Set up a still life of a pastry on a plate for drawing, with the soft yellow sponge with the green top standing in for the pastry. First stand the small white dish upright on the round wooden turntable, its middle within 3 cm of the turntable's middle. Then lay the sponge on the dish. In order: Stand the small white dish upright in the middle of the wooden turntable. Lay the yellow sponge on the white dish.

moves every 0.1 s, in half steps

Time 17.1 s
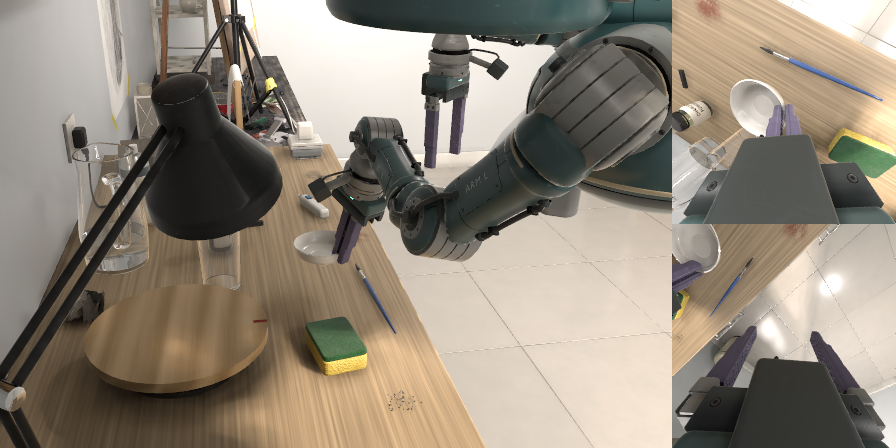C525 R549595526500600500558500581080e603543534 L505628497478594527560535428004e534581428

hold
L493494483500496500500
L482488464500492500500
L471484442500480500500
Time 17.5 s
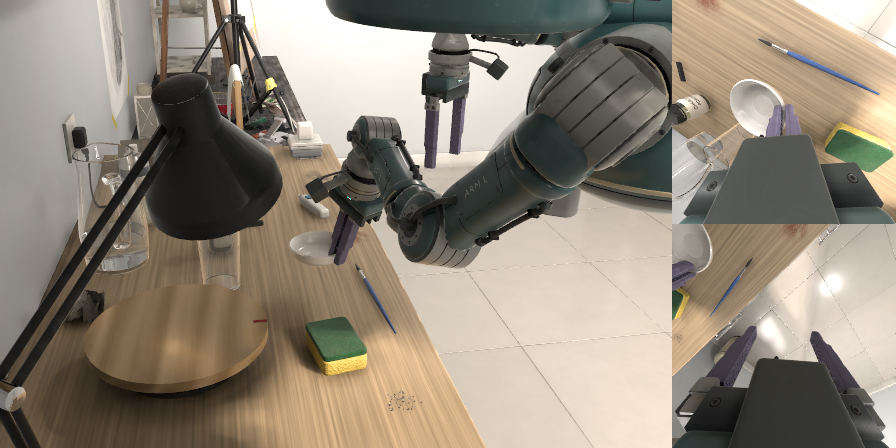C525 R549595526500600500558500581080e603543534 L503627494477594527561535429004e533582426

L464482434500468500500
L457480430500458500500
L453482431500458500500
L449484432498458501500
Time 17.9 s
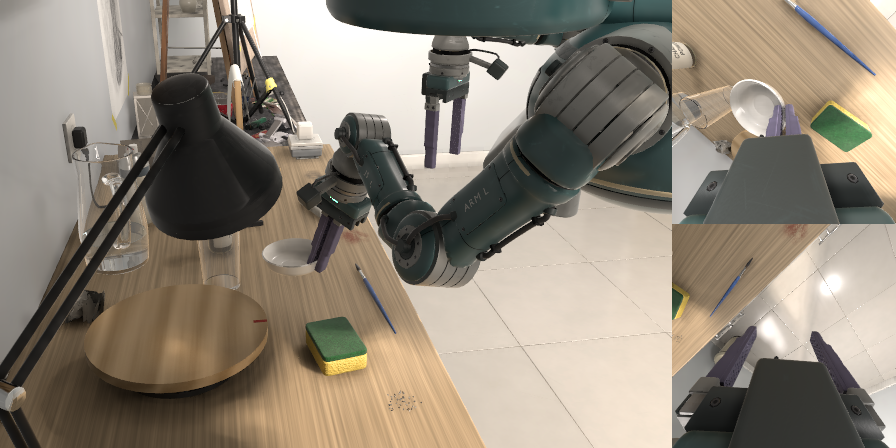C525 R549595526500600500558500581080e603543534 L496623481471594521576535446004e531585420

L446486435498458501500
L441488441500456500500
L436492445500456500500
L433494448500458500500
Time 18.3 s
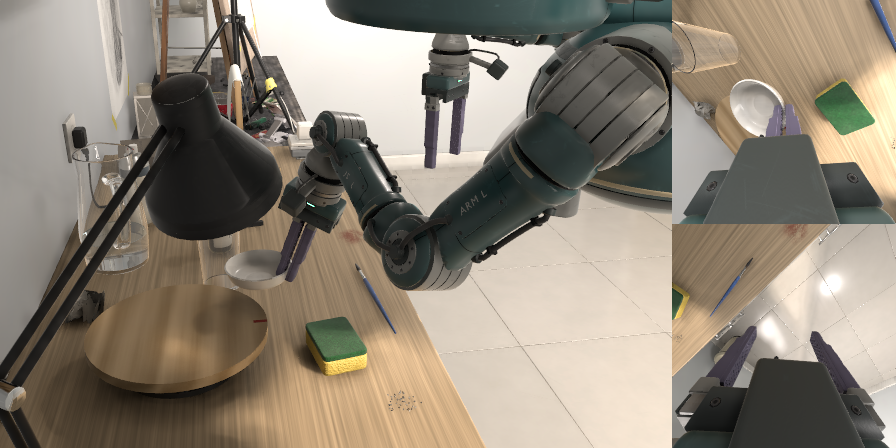C525 R549595526500600500558500581080e603543534 L485621470467594512589535469004e528585416

L432496450500458500500
L430498453501458502500
L429500455499456503500
L428502458499458503500
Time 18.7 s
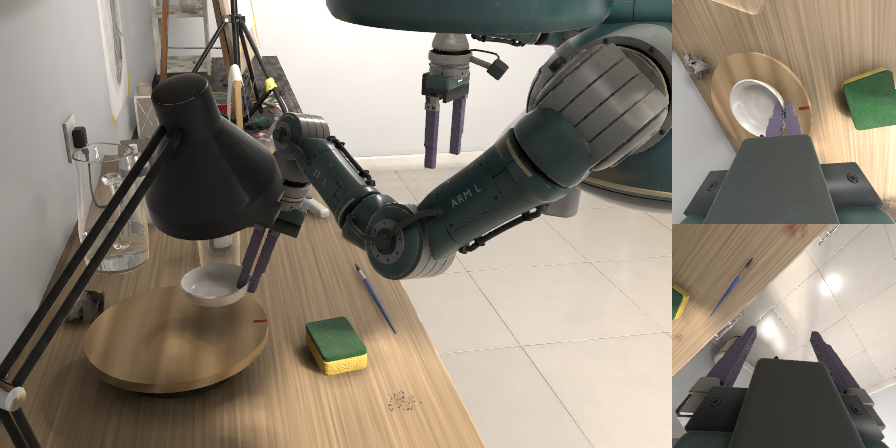C525 R549595526500600500558500581080e603543534 L471621461465594502594535495004e524581417

L430508459500460500500
L441520466501472502500
L456532474501482502500
L477532486
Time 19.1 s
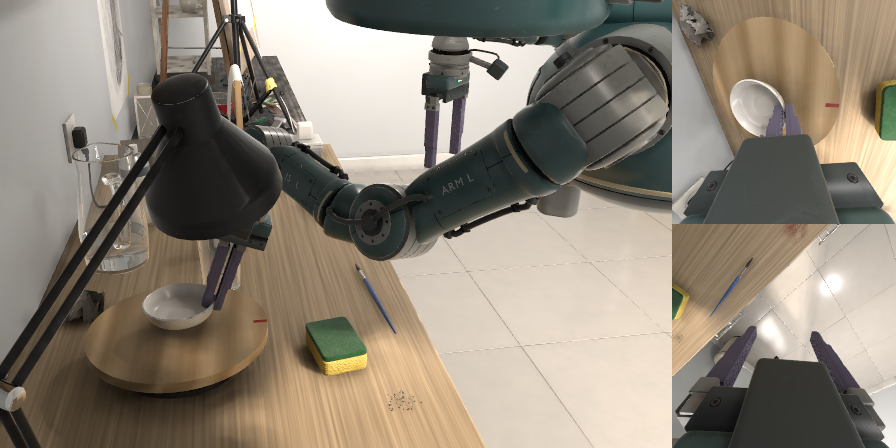C525 R549595526500600500558500581080e603543534 L459626453466594494592535516004e519576418

L492524494
L500512500
hold
hold
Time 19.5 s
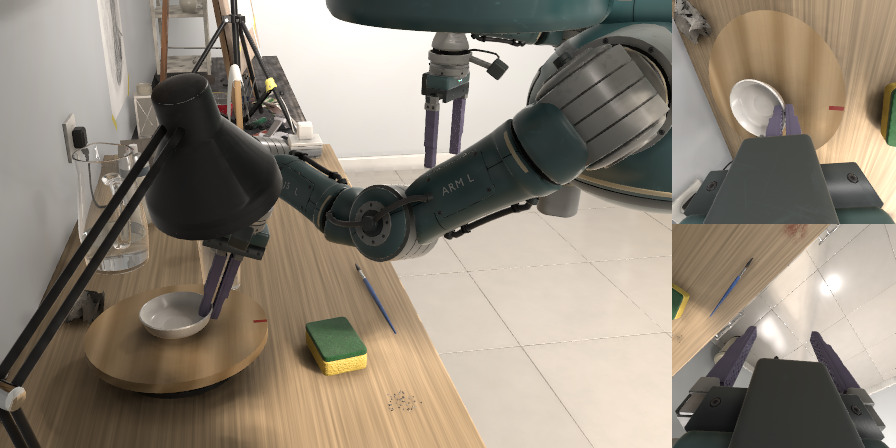C525 R549595526500600500558500581080e603543534 L459628453465593494592535516004e519576418

L501500502499500498540
L501498502499500498540
L501498502500500500540
L502498499500500500540
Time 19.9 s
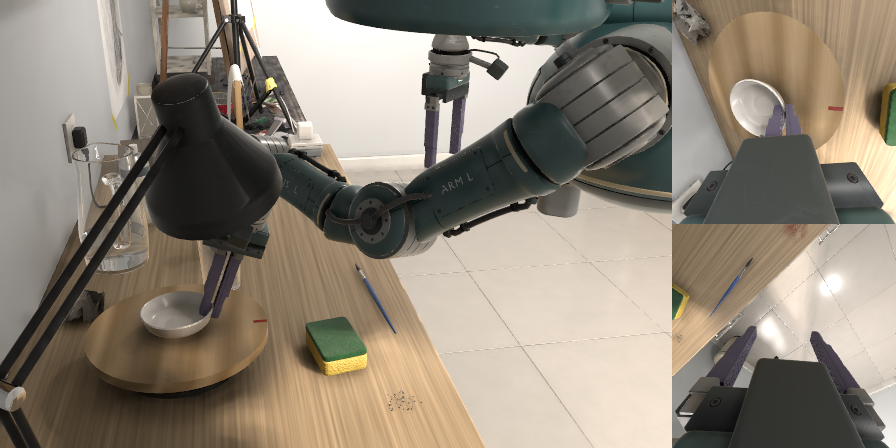C525 R549595526500600500558500581080e603543534 L459628453465594494592535516009e519576418

L502496499500500500540
L502494499500500500540
L504484501500500500540
L513472502502500499540
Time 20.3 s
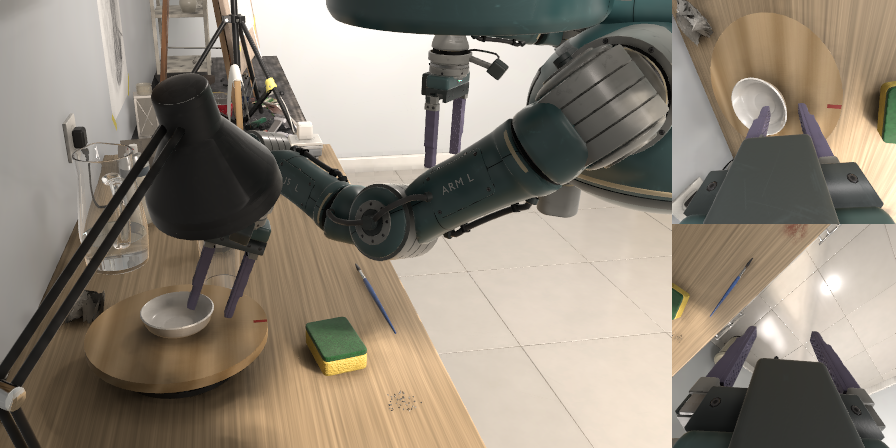C525 R549595526500600500558500581080e603543534 L460626453465594494592535516045e519576418

L534458502507500496539
L559458500512498492500e523532486
L584476499521494487500
L599502496528492483500
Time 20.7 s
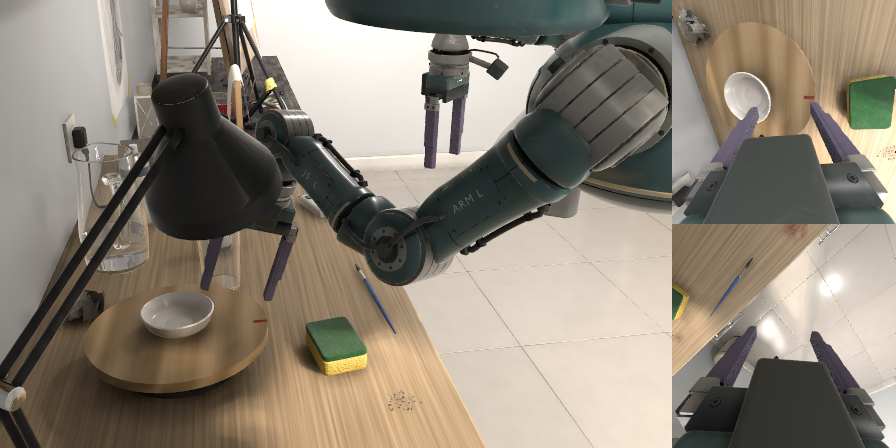C525 R549595526500600500558500581080e603543534 L471619454471596503594528521079e523582415

L607520493531492480500
L609526493533492479500
L609528494533492479500
L606528491531492480500
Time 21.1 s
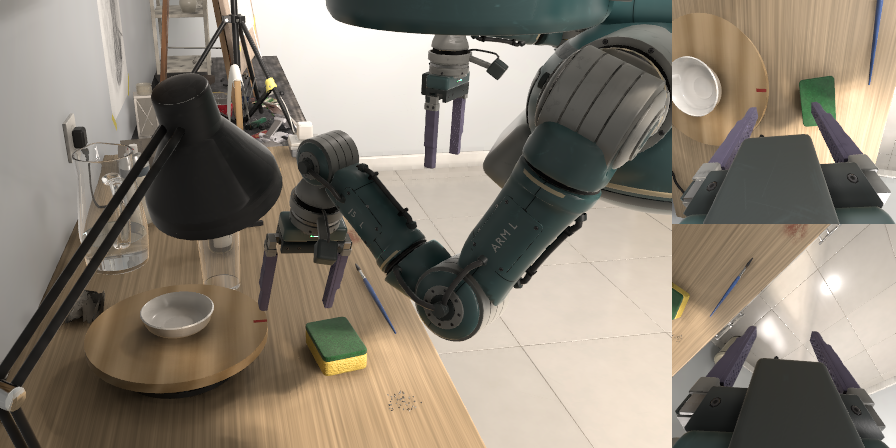C525 R549595526500600500558500581080e603543534 L492624452482596523595510530080e537593407

L588524493524492482500
L570518495517494486500
L546512498508498493500
L527508498
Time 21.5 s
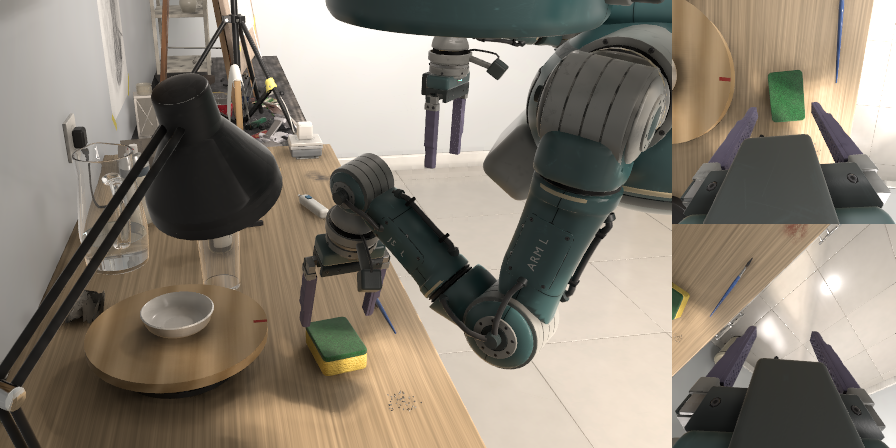C525 R549595526500600500558500581080e603543534 L504627451488594532594500533080e549597402

hold
hold
hold
L501514502507500502500
